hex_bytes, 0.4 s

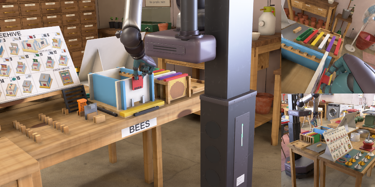R -20 347 1457, -25 92 29, 76 0 65, 8, tips 15 31 124, 15 62 125, 7 45 63, -10 43 56, -22 42 51. Base. Camera 501, -1 28 96, 100 5 0

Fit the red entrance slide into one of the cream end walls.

7B78078A6800800800FFF800800800800800800800800800800800800800800800800800800
